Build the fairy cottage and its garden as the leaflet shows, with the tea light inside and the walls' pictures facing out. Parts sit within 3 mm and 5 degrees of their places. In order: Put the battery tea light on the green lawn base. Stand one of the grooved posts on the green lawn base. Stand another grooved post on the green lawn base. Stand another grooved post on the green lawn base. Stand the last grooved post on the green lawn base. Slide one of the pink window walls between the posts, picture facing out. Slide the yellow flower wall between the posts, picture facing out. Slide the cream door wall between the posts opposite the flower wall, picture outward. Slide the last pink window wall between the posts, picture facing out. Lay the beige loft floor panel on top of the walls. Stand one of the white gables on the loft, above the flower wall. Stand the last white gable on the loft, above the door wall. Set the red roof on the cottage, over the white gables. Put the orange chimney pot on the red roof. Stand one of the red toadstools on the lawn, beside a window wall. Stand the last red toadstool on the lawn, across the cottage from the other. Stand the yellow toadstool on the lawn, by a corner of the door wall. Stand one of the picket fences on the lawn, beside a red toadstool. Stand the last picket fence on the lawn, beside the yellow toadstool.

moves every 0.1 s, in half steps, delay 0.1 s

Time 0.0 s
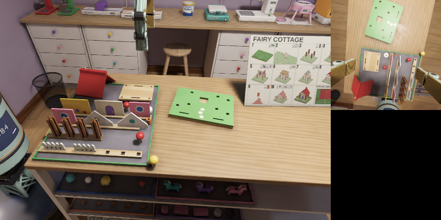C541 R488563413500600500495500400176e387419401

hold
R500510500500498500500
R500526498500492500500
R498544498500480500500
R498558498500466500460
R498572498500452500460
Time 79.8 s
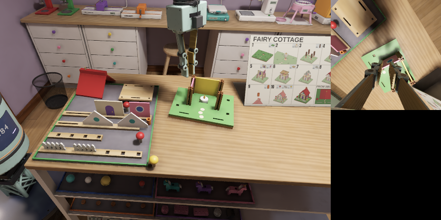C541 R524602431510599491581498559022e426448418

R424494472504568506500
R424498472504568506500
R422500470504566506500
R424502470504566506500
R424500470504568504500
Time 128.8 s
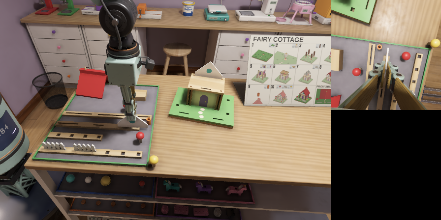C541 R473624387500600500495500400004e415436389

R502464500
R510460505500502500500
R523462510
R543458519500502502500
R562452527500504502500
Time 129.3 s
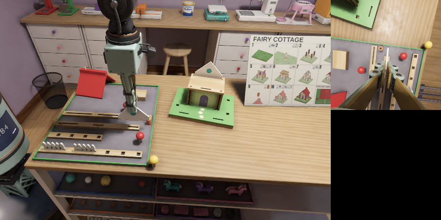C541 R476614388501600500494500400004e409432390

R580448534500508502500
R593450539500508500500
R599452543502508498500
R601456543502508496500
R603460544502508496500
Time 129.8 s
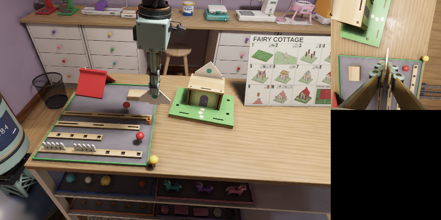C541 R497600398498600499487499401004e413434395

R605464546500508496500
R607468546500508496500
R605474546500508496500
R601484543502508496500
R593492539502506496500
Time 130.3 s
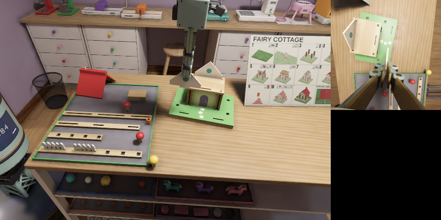C541 R525590410498600499480499402004e426445402

R578502532502504496500
R560512526
R537518517500502494500
R518520507
R506512500
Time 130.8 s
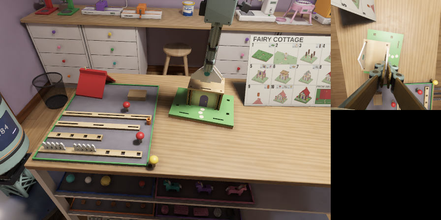C541 R544590418498600500476499403004e438458406

R502506498
hold
hold
R500510500
R500518500
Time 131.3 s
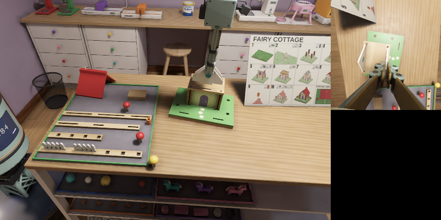C541 R544592418500600500476500403004e438458406

R500522500
R500520500
R500516500
R500512500
R500508500
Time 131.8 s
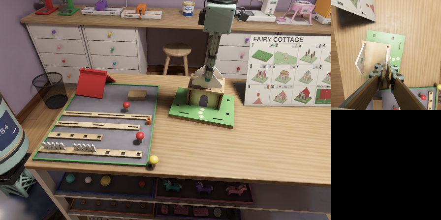C541 R544597418500600500476500403004e439460406

R500510500
R500512500
R500510500
R500506500
hold
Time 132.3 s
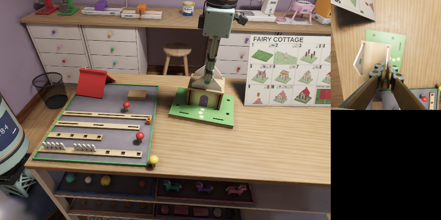C541 R544599418500600500476500403004e440461406

hold
R500502500502500500511
hold
R500502500500500500500
hold
hold
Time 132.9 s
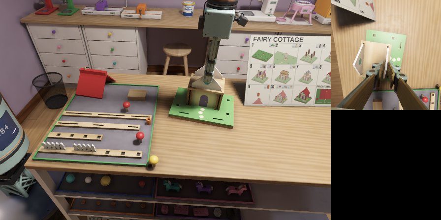C541 R544600418500600501476500403017e440461406

hold
hold
hold
R500484500
R500466500
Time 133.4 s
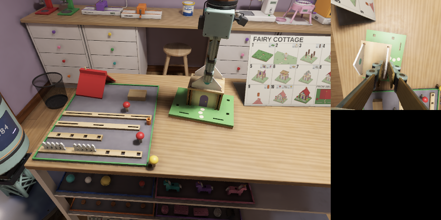C541 R544600418500600500476500403017e440461406

R498452500
R496452500
R484460505
R465468512
R436480521500500502500
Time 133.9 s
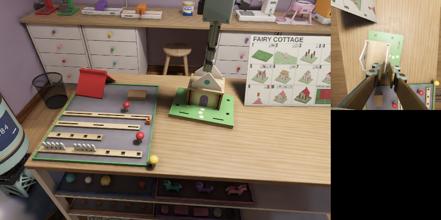C541 R542588418500600500476501403017e436456406

R412482528500500502517
R393488532500500504500
R383494536500498506500
R381502537
R379504537500498506500
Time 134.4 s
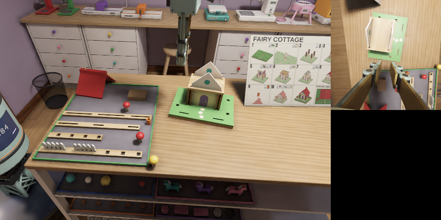C541 R516585427500600500477500403033e419440409

R379508537499498508500
R379510537
R379512537499500508500
R381514537499500508500
R383516538501498510500
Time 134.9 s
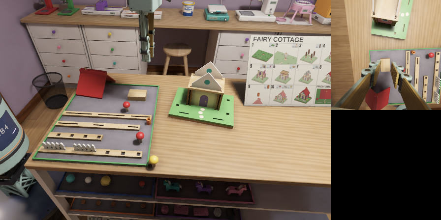C541 R483588437498600499477499403034e400427414

R381518537
R381518537501498508500
R381520537499498508500
R381522537
R383524538501500508500
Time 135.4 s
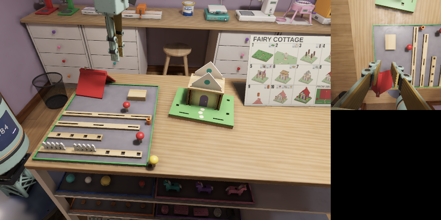C541 R451593447495600498479497402034e385420419

R387526536501500508500
R399532533501498508500
R416536528
R440538520
R465534512
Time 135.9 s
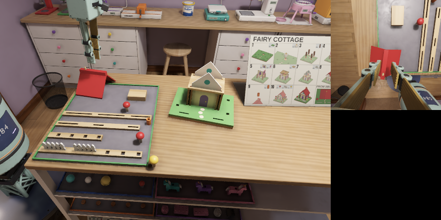C541 R424602455493600497480496402034e375417426

R486528505
R498516502
hold
hold
R500510500500500502500
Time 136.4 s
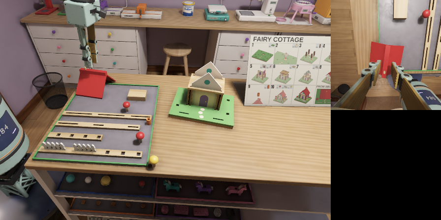C541 R421606456491600498480497402034e378419429

R500522500
R500530500500500502500
R500528500
R500530500
R500528500
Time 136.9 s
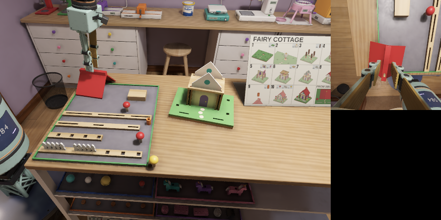C541 R421613457490599498480496402034e384422432

R500520500
R500514500
hold
hold
hold
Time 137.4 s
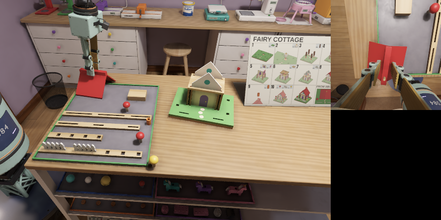C541 R421617456490599498480496402034e388425434

R502500500500500500466
hold
hold
hold
hold
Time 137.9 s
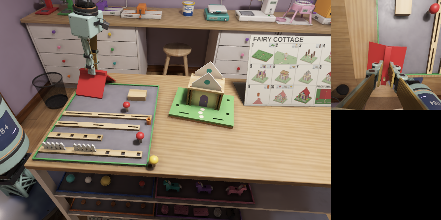C541 R421617456490599498480496402017e388425434

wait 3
R500492500
R500484500
R498472500
R500468500
R500478500
hold
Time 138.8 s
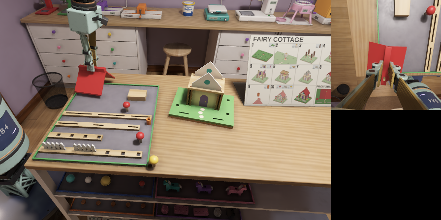C541 R421612456490600498480496402017e383422431

hold
R500500500
R502498500
R514492497
R529484494500504500500
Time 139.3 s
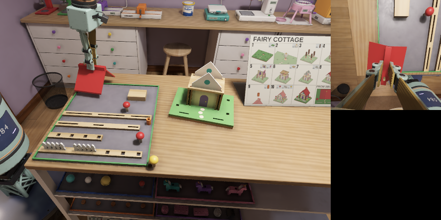C541 R422611456490599498480496402017e383422431

R549474490500510502500
R569468485500518500500
R588460480500528500500
R600454479500536498500
R606450478500538498500
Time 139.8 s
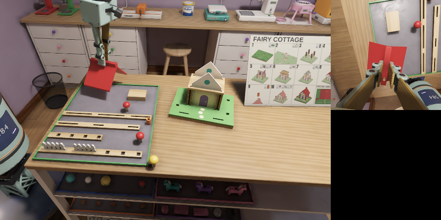C541 R439602453488599501464497407017e386422425

R608448478500540496500
R606446478498540496500
R606446478498540496500
R606446478498540496500
R606444478498540496500
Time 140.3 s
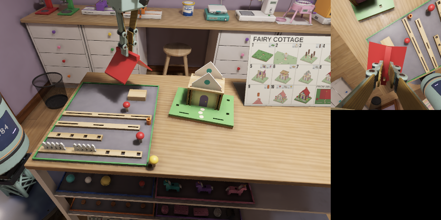C541 R468587446490599505432497427017e392424417

R606444478500542496500
R606446478500542496500
R606448478500540496500
R608452478498540496500
R610456478498540496500
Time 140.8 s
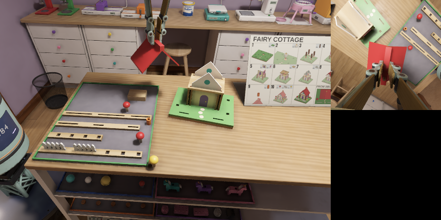C541 R496572440493599508409497458017e402428411

R612460478498542494500
R614468476500542494500
R616478474500540494500
R614500474500540496500
R608522478498538494500
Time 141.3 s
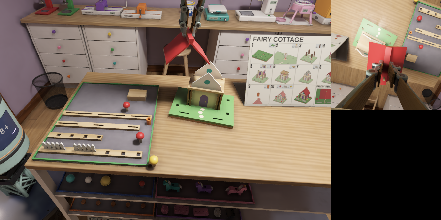C541 R527563433497599510400497495017e417439408

R592548481498536494500
R569566485498532494500
R547572489500524494500
R526564496500514494500
R512548499498508494500
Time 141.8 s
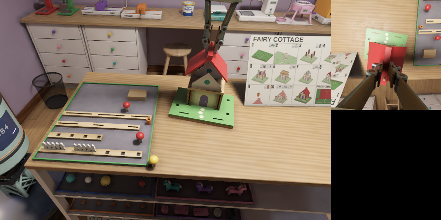C541 R546577428500600510403497523017e435455407

R504532500
R500516500
hold
R500500502
hold
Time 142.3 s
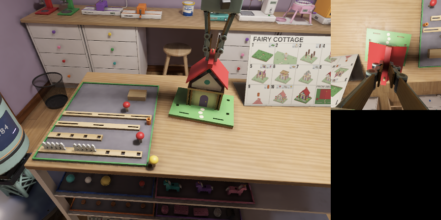C541 R547583428502600509403500525017e436456407

hold
hold
R500508500
R500516500
R500522500
R498520500
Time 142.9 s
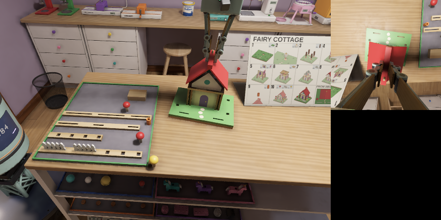C541 R547585428502600509403500525017e437457407

R500514500
R500508500
R500508500
R500508500
R500508500
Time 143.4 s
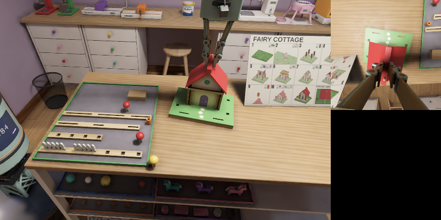C541 R547589428502600509403500525017e438458407

R498506500
R500504500
hold
hold
hold
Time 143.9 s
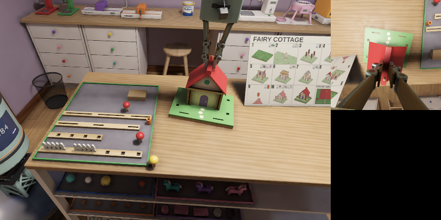C541 R547590428502600509403500525017e438459407

R500504500500500500514
hold
hold
hold
R500498500
hold
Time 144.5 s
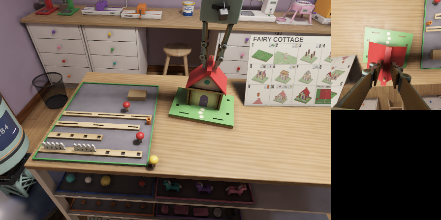C541 R547591428502600509403500525031e438459407

hold
R500484500
R500468500
R498456500
R498458498
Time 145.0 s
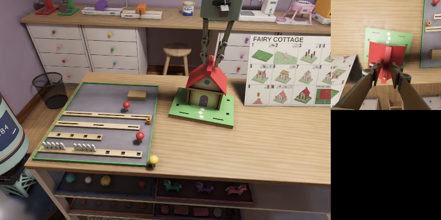C541 R547587428502600509403500525031e437458407

R484466493500498500500
R465478483500496502500
R442492472498492502500
R425506458498486502503
R413522452496482502500
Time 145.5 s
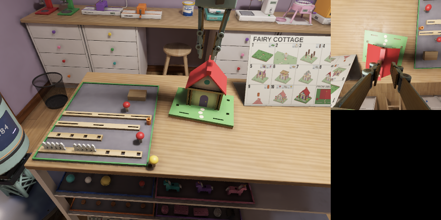C541 R540580425502600509402500522031e430450405

R408536447496482502500
R407550449496482504500
R410556445494482504500
R417566450494480504500
R419572452494480504500
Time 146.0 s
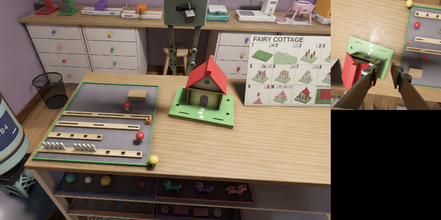C541 R516591411502600506400501505034e418438399

R425578454494482504500
R427580457494482504500
R435580461494482502500
R444580468494484502500
R458570475496488502500
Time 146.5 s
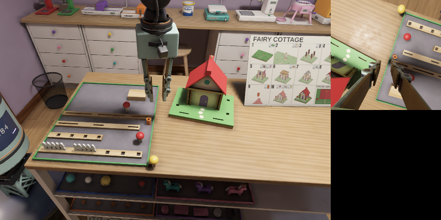C541 R495612399501600502401501487034e418438395

R469558482498492502500
R483540489498494502500
R492528495
R498514500
hold
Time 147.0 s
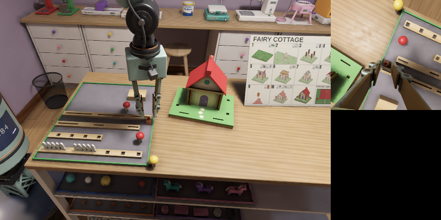C541 R488627395500600501402500479034e424443393

R500498500
hold
R500502500
R500508500
R500518500
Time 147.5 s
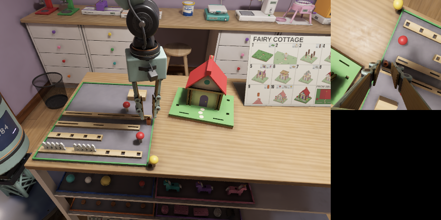C541 R488627394500600500402500479034e424444393

R500524498498500498500
R500524498
R500520500
R500516500
hold
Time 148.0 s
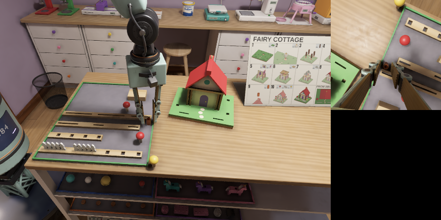C541 R488633394500600500402500479034e427447394

hold
hold
R500500500500500500466
hold
hold
hold
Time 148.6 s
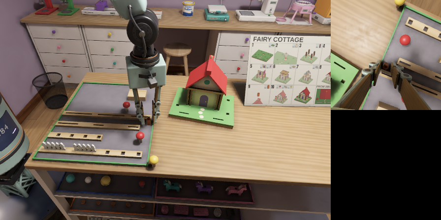C541 R488633394500600500402500479028e428447394

hold
hold
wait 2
R500490500
R502476502
R511458509500502500500
